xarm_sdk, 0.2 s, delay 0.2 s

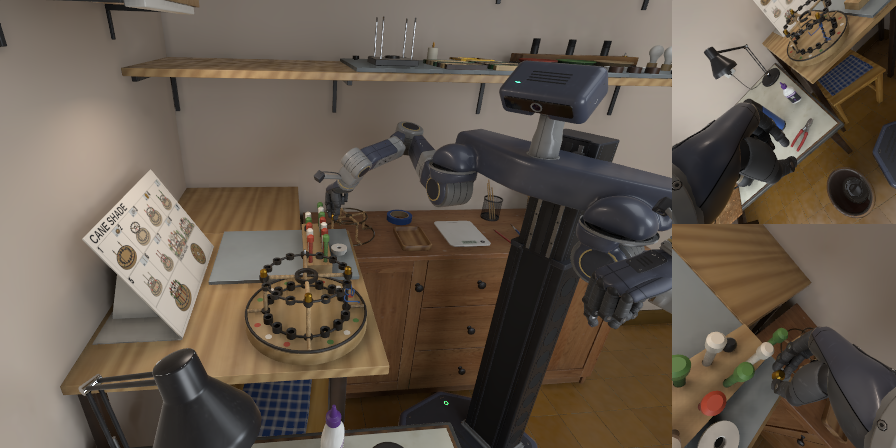R 277 -496 99, 0 0 -100, -15 -99 0, 7, tips 15 33 125, 24 56 126, 6 54 125, -10 40 61, -21 40 55. L 248 299 231, 0 -1 -100, -82 57 0, 7, tips 15 -31 125, 15 -62 125, 6 -44 74, -10 -41 66, -21 -39 59. Base. Camera 892 497 639, -48 -76 -44, -85 52 3
right.set_servo_cartesian([277.0, -496.3, 99.2, 179.8, -0.2, -8.8])
right.set_gripper_position(63)
right.move_thumb(15.2, 33.4, 124.5)
right.move_index(24.3, 56.5, 125.6)
right.move_middle(5.7, 54.5, 125.4)
right.move_ring(-9.8, 40.4, 60.9)
right.move_little(-20.8, 40.2, 55.2)
left.set_servo_cartesian([248.0, 298.9, 231.2, -179.8, -0.3, -125.0])
left.set_gripper_position(61)
left.move_thumb(15.0, -31.1, 124.5)
left.move_index(15.3, -62.3, 125.4)
left.move_middle(6.5, -43.6, 74.4)
left.move_ring(-10.2, -40.5, 65.8)
left.move_little(-21.5, -38.7, 59.2)
base.move(0.0, 0.0, 0.0)

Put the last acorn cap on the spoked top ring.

right.set_servo_cartesian([301.2, -472.5, 149.7, 179.7, 0.0, 0.3])
right.set_gripper_position(0)
right.move_thumb(16.2, 46.9, 120.0)
right.move_index(22.3, 49.5, 123.1)
right.move_middle(5.5, 48.9, 122.9)
right.move_ring(-9.8, 40.9, 57.5)
right.move_little(-20.8, 40.4, 52.6)
left.set_servo_cartesian([248.1, 298.5, 231.6, -179.8, -0.3, -125.0])
left.set_gripper_position(59)
left.move_thumb(15.0, -31.6, 124.9)
left.move_index(14.8, -62.6, 125.4)
left.move_middle(6.5, -43.7, 74.5)
left.move_ring(-10.3, -40.8, 65.6)
left.move_little(-21.2, -38.8, 59.2)
